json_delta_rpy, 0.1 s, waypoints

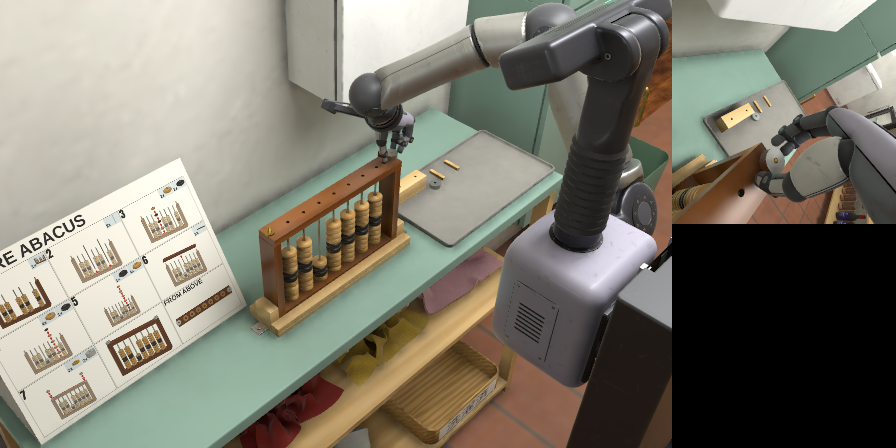R 489 -127 225, 0 0 -100, 18 -98 0, 29, tips 13 18 105, 20 60 106, 5 60 106, -9 34 55. Base. Camera -277 762 1086, 54 -52 -66, -70 -71 0

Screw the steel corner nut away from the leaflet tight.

{"arm": {"position": {"x": -0.6, "y": -0.1, "z": 0.4}, "rotation": {"roll": 0.0, "pitch": 0.1, "yaw": 40.0}, "grip": 0.38, "thumb": {"thumb_x": 0.3, "thumb_y": -0.8, "thumb_z": 0.0}, "index": {"index_x": 0.0, "index_y": -0.4, "index_z": 0.0}, "middle": {"middle_x": 0.0, "middle_y": -0.1, "middle_z": 0.1}, "ring": {"ring_x": 0.0, "ring_y": 0.0, "ring_z": 0.3}}, "base": {"forward": -0.4, "left": -0.1, "turn_left": 0.0}}
